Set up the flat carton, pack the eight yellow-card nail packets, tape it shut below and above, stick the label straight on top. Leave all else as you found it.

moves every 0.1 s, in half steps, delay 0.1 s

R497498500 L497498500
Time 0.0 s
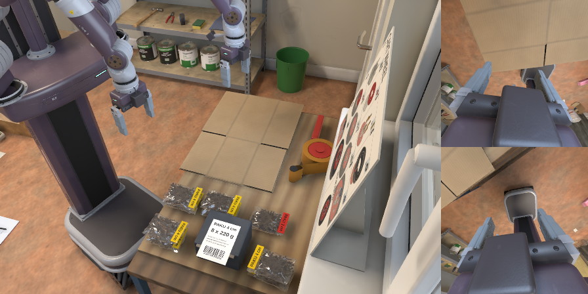C544 R428676462499600500436499423094e389560463 L505676518500600500436500423094e458568527

B504502504
B514507516
B527514531
B539520544
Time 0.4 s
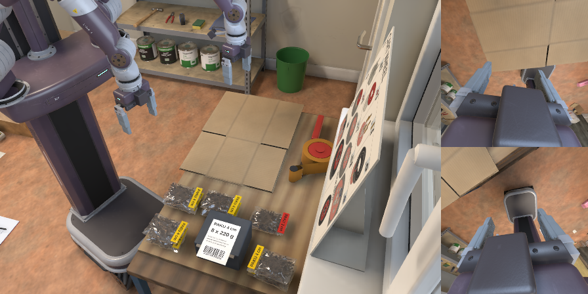C544 R432675463499600500438500421094e393560463 L508675522501600500438500421094e460568528

B547524553
B551527559
B552528560
B548526555
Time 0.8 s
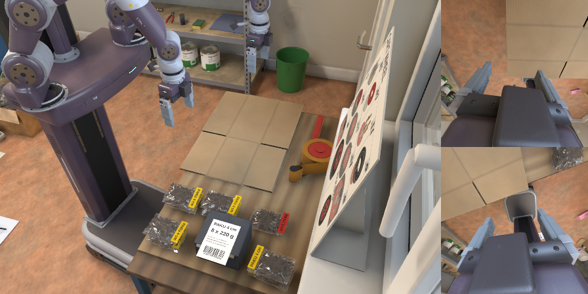C544 R464676471499600500452499412094e421560465 L529676542500600500452500412094e478568540

B540522547
B530516535
B518509520
hold
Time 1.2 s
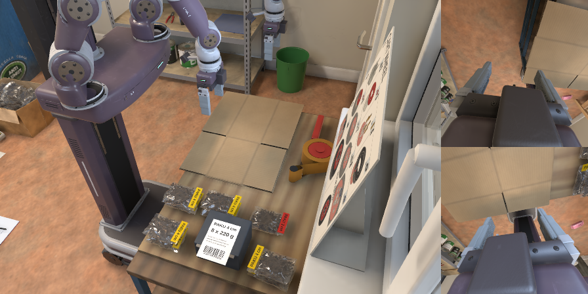C544 R486676483498600499463499407094e446560471 L541676561500600500464500407094e492568553

hold
hold
hold
hold
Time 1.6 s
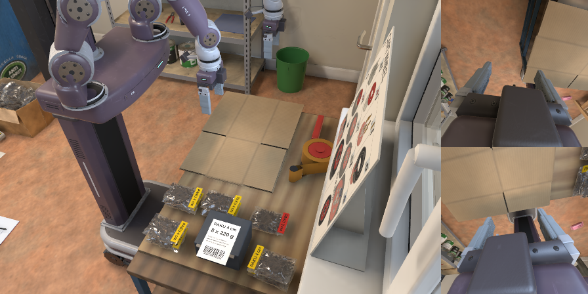C544 R485675483499600500464499407094e448560472 L540675561501600500464500407094e493567554

hold
hold
hold
hold
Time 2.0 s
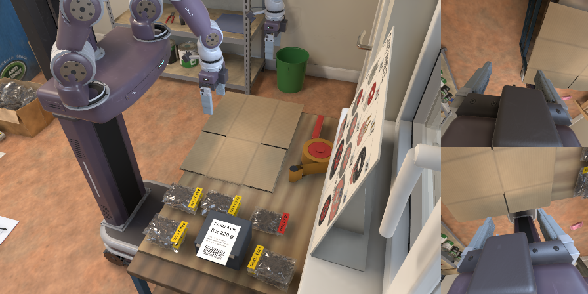C544 R486676483499600500464499407094e449560472 L541676561500600500464500407094e493568554

hold
R499502499 L499502499
R499512499e500514500 L499512499e500514500
R499522499e500524500 L497520500e500526500
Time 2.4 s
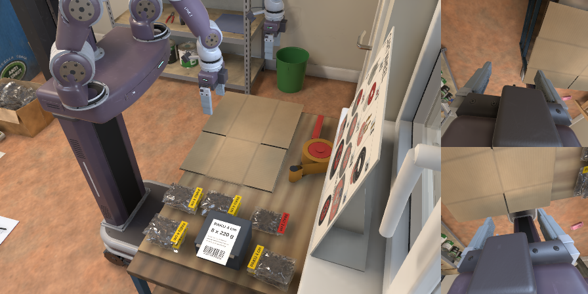C544 R486676483499600500464499407094e449560472 L541676561500600500464500407094e493568554

R497522500e500526500 L497520500e500526500
R497510500 L499508499
hold
hold
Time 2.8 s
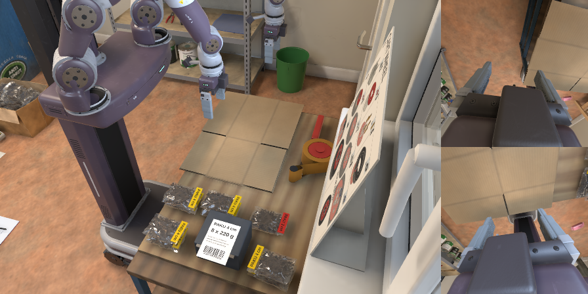C544 R486680483499600500464499407094e449564472 L541680561500600500464500407094e493572554

hold
R502506482501484499494 L511514483503496480495
R505512465501470496488 L524526468505490459491
R505516456501464496500 L526528461503488452500
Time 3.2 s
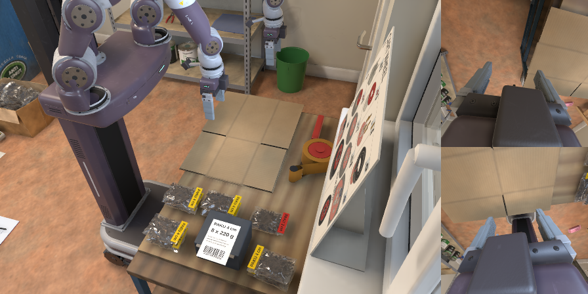C544 R486681481499600500471500404082e449565471 L543682559510600501466505406085e493572553

R503514458500464497494 L524522465500488452496
R502512467500470497500 L520516472497492460500
R503508477500478497500 L514508475496494470500
R502506479500482497500 L510508479497494475500
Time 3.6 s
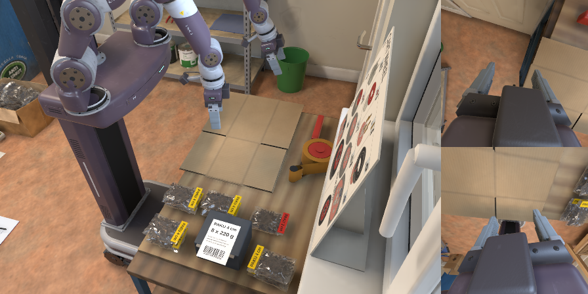C544 R488684472501600502497502400076e452566466 L549687552541591502477513404081e491574549

R502506479500482497494 L510508482497494475497
R502508473500478497500 L511510477492494472500
R502510470501474499500 L512510475485492467500
R503512469501472499494 L513510476483492466500
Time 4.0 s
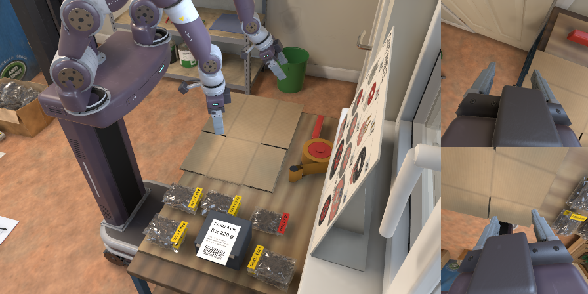C544 R489686468503600503511502401070e453567463 L551690548557582501484513402078e492577547

R505514465501468496500 L511510477478496469500
R506514460501466496494 L509506477470504479497
R505514459501464496500 L503504480465512490500
R505514459500464494494 L497504483465516501495
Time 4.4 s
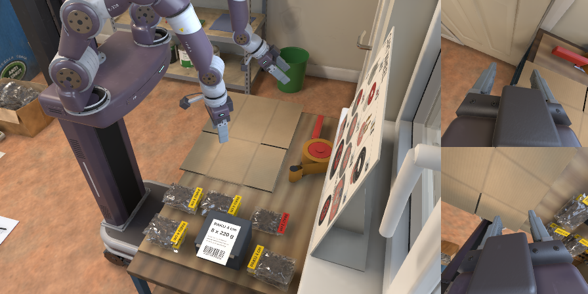C544 R490689460504600505534504406058e455570458 L554692544571569488486497401075e494584549

R503516460499464496500 L489510486467518515500
R503518460500464497494 L480518486473516527494
R505518462501464496500 L472524488481514535500
R505520462501466496496 L469526491488512540495
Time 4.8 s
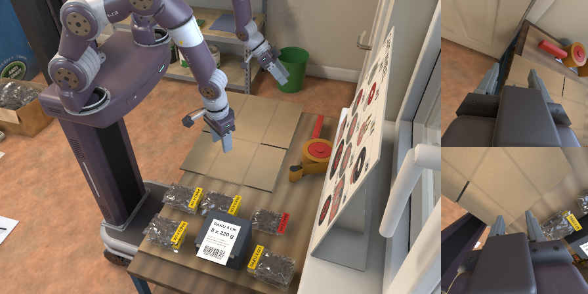C544 R491693452505600508558504419046e457573452 L552695540559573465477473407064e497587557

R505522462500468497500 L470526496495512538500
R502524465500468497500 L473522496500512534500
R503526469500470497500 L476520496501512530500
R502530470500474497500 L476520496503514528496
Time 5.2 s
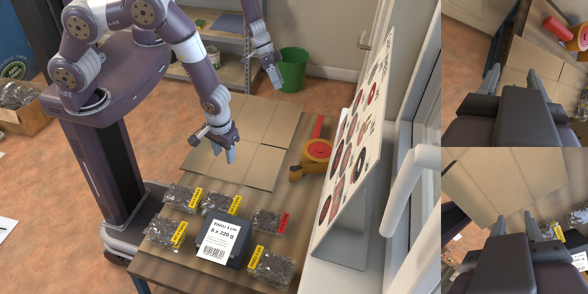C544 R493698444505599510577503436042e459578445 L546701539534584458477464410059e501587559

R500532472500476497500 L477518497504516527500
R502532473500476497497 L476518498507516527500
R503536475500478497500 L477518500511518526500
R502538476501480496500 L479518501514522526500
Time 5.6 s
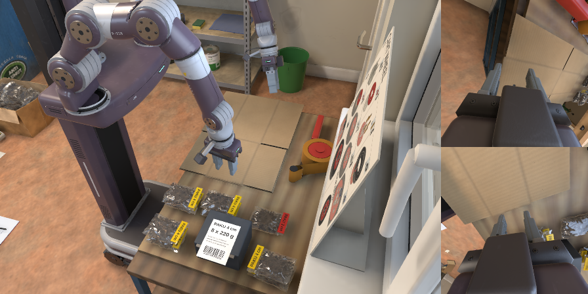C544 R494706439504599512587502451039e461585440 L541705539512590458475462411055e505590558

R502538476501480496500 L476518501515526527500
R500532480500482497500 L477516505515524524500
R499516490
L494500503503504503500
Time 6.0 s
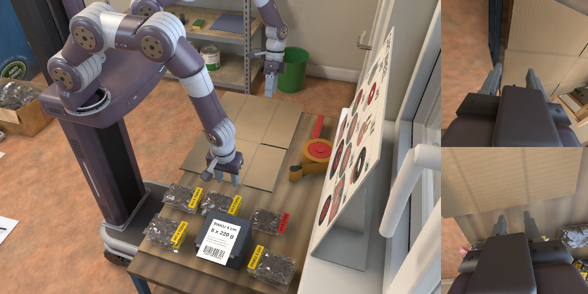C544 R495714434504599514593501464039e463593436 L538709539489594468466466412055e508595554

hold
R497498500500500500500
hold
hold
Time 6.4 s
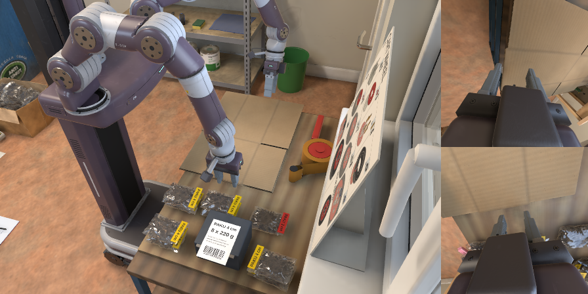C544 R494714434504599513593501464039e463593436 L537709540488594468466466412055e509595554

hold
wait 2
R497496500 L496496499
hold
hold
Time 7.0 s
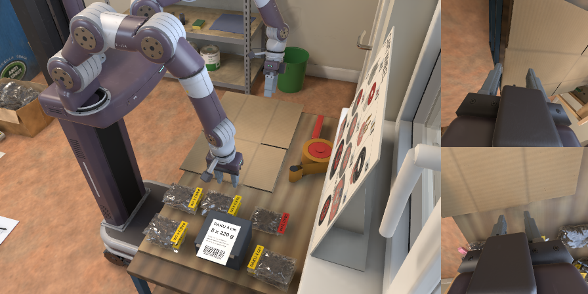C544 R494713434504599513593501464039e463593436 L537709539488594468466466412055e509595554

hold
R499518499 L496516499
R499536499 L496534499
R499536499 L496536499
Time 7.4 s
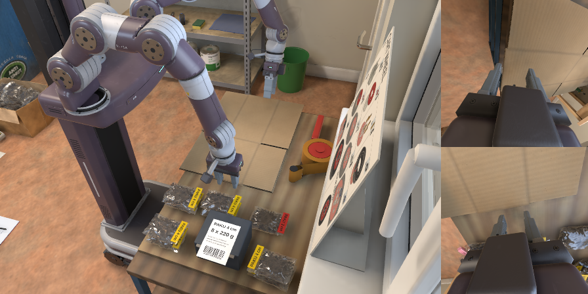C544 R494717434504599513593501464039e464597435 L537713539488594468466466412055e510598554

R499524501 L497524497
R499510501 L492510489
R499502504 L487500479
R500502506 L487498473
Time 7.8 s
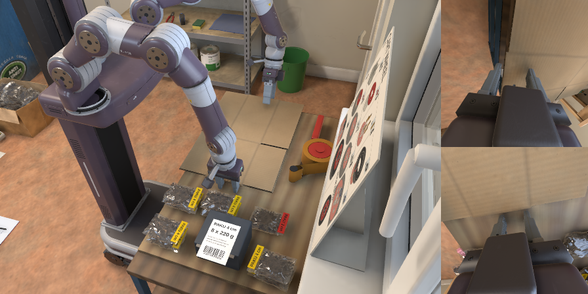C544 R495720434504599513593501464039e465599435 L536716538488594468466466412055e510601553

R500502506 L490498476
L490492482
R500504506503498500500 L489486483
L489480483
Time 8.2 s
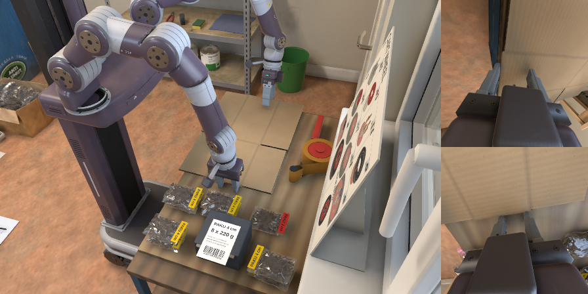C544 R495720434504599512593501463039e465599436 L535715535490595470465468412058e510599551

L489476483
L489474483494500503506
L489470483493500504500
R500502506 L487464482491500506500
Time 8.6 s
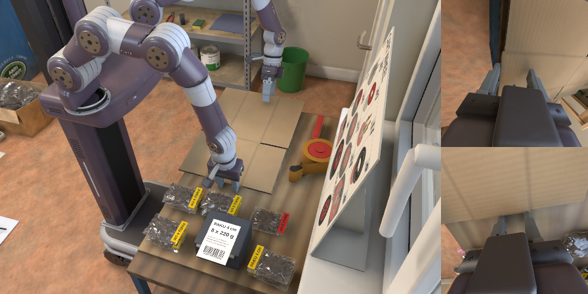C544 R495720434504599512593501463039e465599435 L535710535490595471465469411058e509595550

L487460482489500506500
R501502507 L487454482487500507500
R504500513504498499500 L489448483487500507500
R510500524507498499500 L492442486484500507500
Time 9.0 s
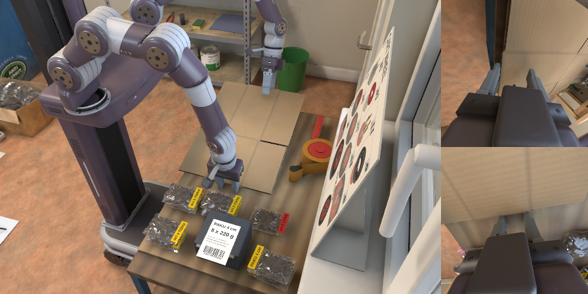C544 R494720434504599512593501463039e465599435 L535700533489594467466465413058e506588550

R517498534510498496500 L496438490480500508500
R522496545513498496500 L497438491477500511500
R526496553516498496500 L497440491477500511500
R500500500500500500500 L500504503501500499500
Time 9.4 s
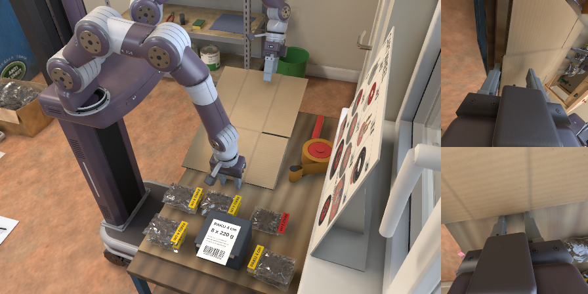C544 R497720438505599515593501463039e466600437 L535687533484589457467454417055e503582553

L499526504511500494510
hold
L499496499501500499489
R497498500 L497498500
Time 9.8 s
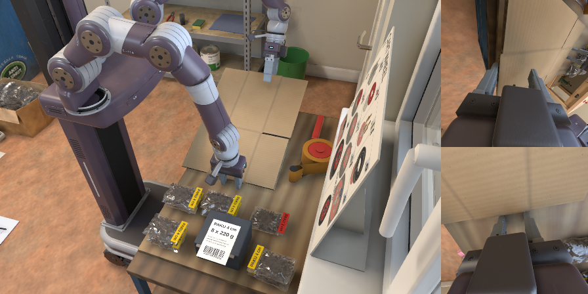C544 R497720438505599515593501463039e466600437 L536689534486590460467457416065e503582553

hold
hold
R499500501497500500500 L496504496
R499504501493500501500 L496512496501500499508
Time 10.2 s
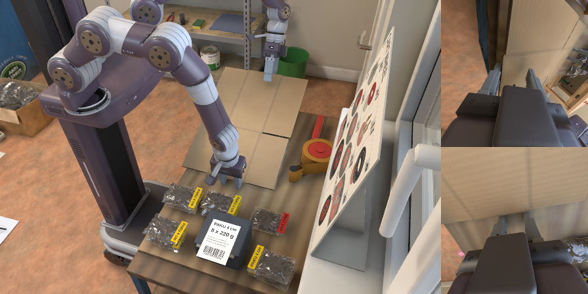C544 R497720438505599515593501463039e466600437 L536689534486590460467457416055e503582553

R499504501491500503500 L494522494504500499500
R499506501491500503500 L496532496506500497514
R500506503494500503500 L496538496506500497500
L497540497507500499508
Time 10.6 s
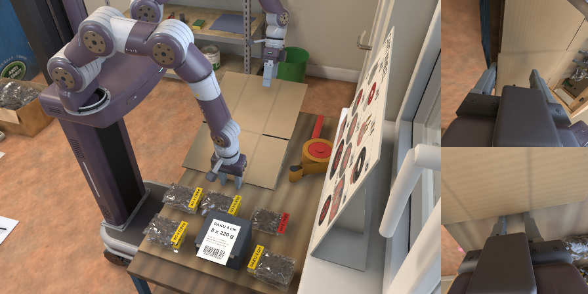C544 R497720437502600508593501463039e467599440 L536695534488592463466461414072e504584552

R500504503503500497500 L496542493507500499500
R500502503507500496500 L496542493506500497507
R499502504514498494500 L492536491504500499500
R499500504523500492500 L492528491504500499505
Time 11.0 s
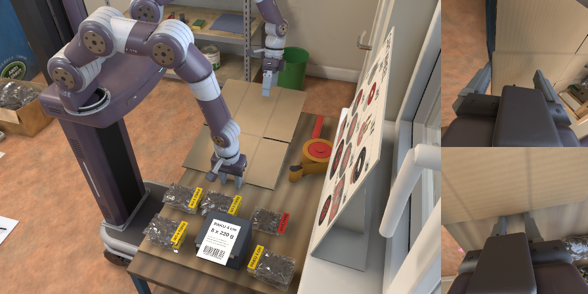C544 R497720438503599510593501463039e467599439 L536704533489594468465467412089e506589550

R500498506526500489500 L492518489
R500496506528500489500 L493510490500500500500
R500498508523498492500 L493506490500500500500
R501498510 L492504489
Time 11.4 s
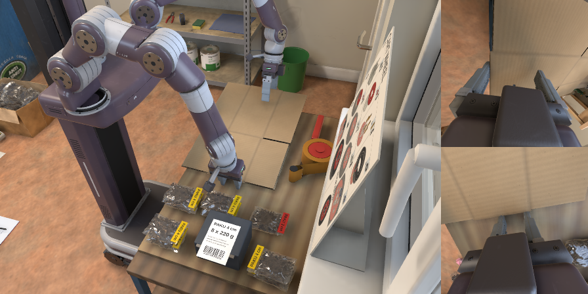C544 R497720438510596527593501463039e463601433 L536707533491595471465470411094e507592549

R503500511 L490502487
R503500514
L489502486
hold
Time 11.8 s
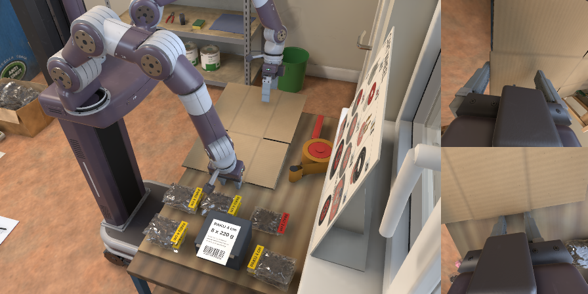C544 R497720438510595528593501463039e462602432 L536707533492596473464472411094e507592548

hold
hold
hold
hold
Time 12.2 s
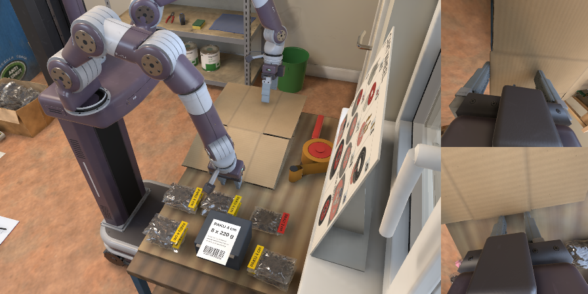C544 R497720438510595528593501463039e462602433 L536707532492596473464472411094e507591547

L490498490
L492480489490500507500
R503500511 L494458489484502510500
R507500516 L496446493483502508500
R510500521 L497442497483500508495
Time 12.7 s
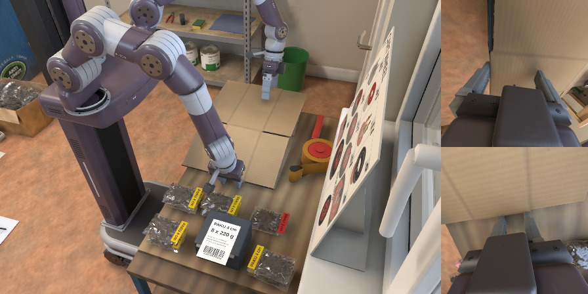C544 R497720438511595529593501463039e462602433 L536703532489594469465467412094e506589549

R514500528 L500440500483500508500
R515500533 L503438503482500507491
R517500537 L504440501482500507500
R520498537504500499500 L504440501482500507493
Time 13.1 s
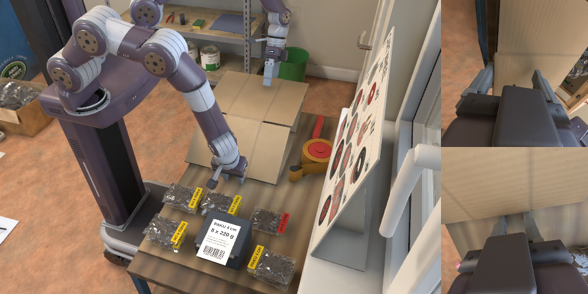C544 R500720443510595529593501463039e464602436 L536691532484590459466456417083e504584552

R519498540506498497500 L501444499483500508500
R521496541507498496500 L501450496483500508491
R519496540509500497500 L500458494480500508500
R521496538511500494500 L499464493477500508493
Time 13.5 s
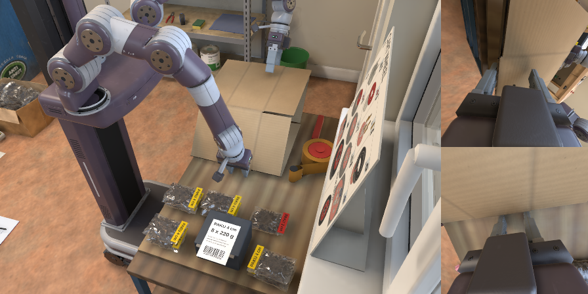C544 R504719451511594531593501464039e466603440 L537679532480583448469445423068e502581556

R520494537513500493500 L497472489477500508500
R517494534516500493500 L496478484479500510494
R513496527518498493500 L494486483480498508500
R510496521517498492500 L492494480482498507497
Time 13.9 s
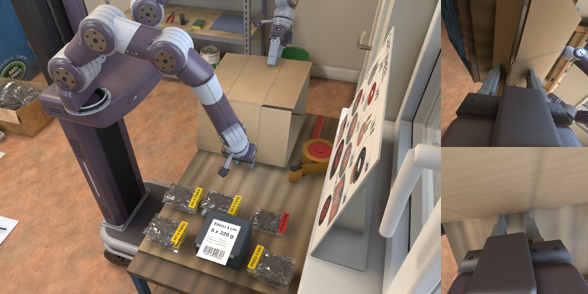C544 R508719459515591539593501463039e466606443 L538673531475573436473432432056e503583559

R507494516516500493500 L490504476482500507500
R504494510514500494500 L489512474482500507500
R501496504514500494500 L487518473484500507500
R499496501513500493500 L487522476487500504500
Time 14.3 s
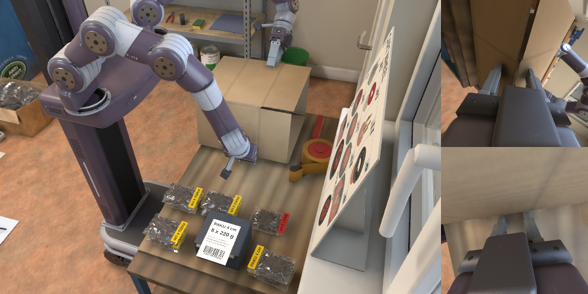C544 R510719462518585549593501464039e466609441 L536674526472563427477422442053e505589560

L490516484
L493510496499498501500
hold
L494508497
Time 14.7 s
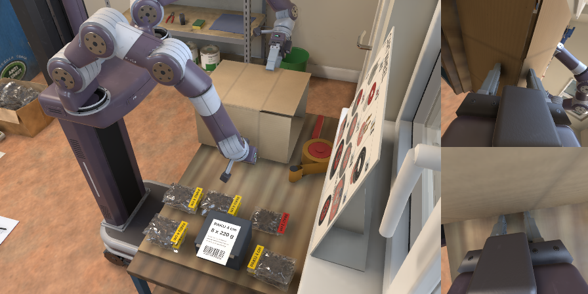C544 R510718462521582554593500464039e465611440 L536676523471557423478418447057e507592560

R497490494
R485462465496500501500 L493508496503500500508
R474430433490500504503
R469414423482500507500
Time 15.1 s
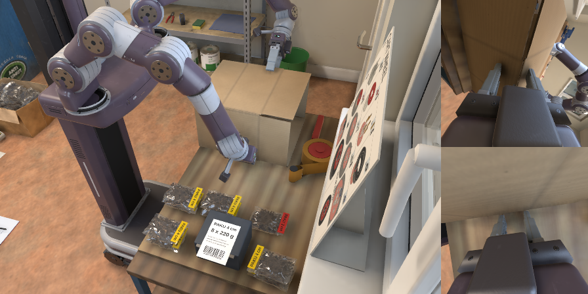C544 R509715459520583553593500464039e464607438 L536676523471557423479418447056e507593560

R469408426473498513507 L494504494504500499500
R474402436460498517500 L489498474514502494500
R478394443449500522511 L485492450524502490500
R478390449445500524500 L478498435531500489500
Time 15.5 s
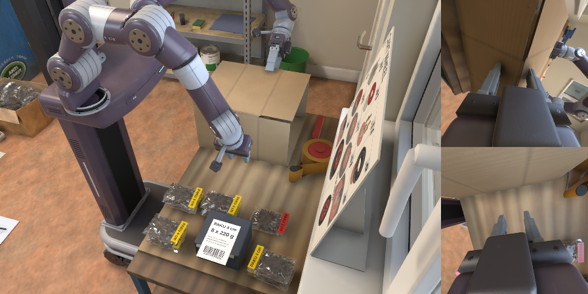C544 R504696444514593535593500464044e457586437 L535676521471560425478420444056e506590557

R481394449446504519500 L472508429534500486500
R493432462462528490500 L469522432535500485500
R509474477481552457503 L472530435535500485500
R514494489496562442500 L474538439537500486500
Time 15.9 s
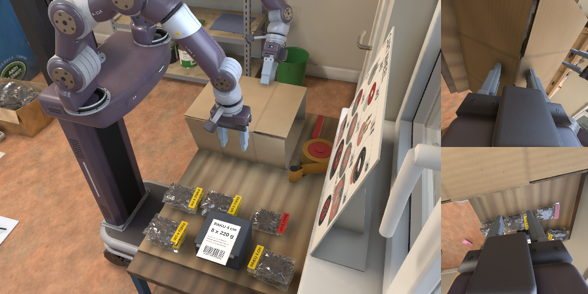C544 R501676434508600500590493457050e449568445 L530678506478579442471438427057e500578542

R516494493503562438500e470482507 L478544446534502486500e488494456
R516492493509554441500e476496504 L485538462524502490500e489504446
R514490494513546442500 L492530477517502494500e496508465
R511490497519544439503 L496520490e499506479
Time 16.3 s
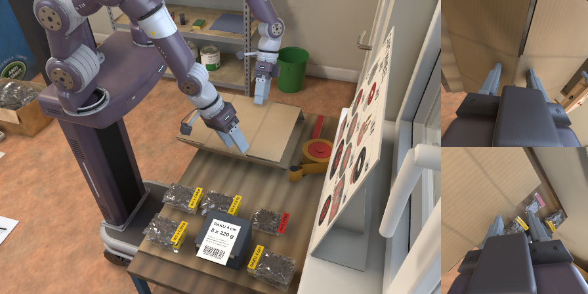C544 R504675431547587489552462423053e442565447 L525685494485591461466459415056e496576527

R510488496525544434500 L496508499503500497500
R509486494532540430500
R507486493537536427500
R506488494546530435504
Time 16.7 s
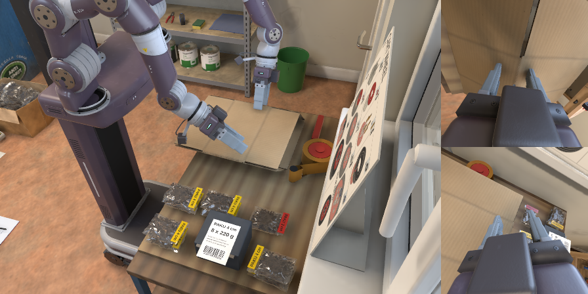C544 R507673430578559481505464407056e442572446 L524687492487592464465462414055e496576525

R504492496561520451500
R504494499572502468500
R503496503578482482500
R500498508578464491503 L503488514494500503500
